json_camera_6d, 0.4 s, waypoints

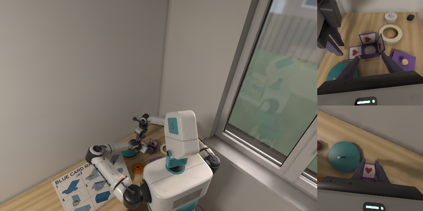R -171 282 1596, -27 71 65, 54 -45 71, 36. L -100 353 1503, 29 33 90, 84 36 -41, 87. Base. Camera 1218, 7 -82 -57
{"right": {"position": [-0.171, 0.282, 1.596], "rotation": [-0.797, -0.546, 0.260, 0.541, -0.452, 0.710], "gripper": 0.036}, "left": {"position": [-0.100, 0.353, 1.503], "rotation": [0.454, -0.873, 0.178, 0.842, 0.355, -0.405], "gripper": 0.087}, "base": [0.000, 0.000, 0.000]}

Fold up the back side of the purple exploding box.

{"right": {"position": [-0.171, 0.282, 1.596], "rotation": [-0.796, -0.546, 0.260, 0.541, -0.452, 0.710], "gripper": 0.036}, "left": {"position": [-0.100, 0.354, 1.502], "rotation": [0.462, -0.870, 0.171, 0.841, 0.369, -0.395], "gripper": 0.075}, "base": [0.000, 0.000, 0.000]}
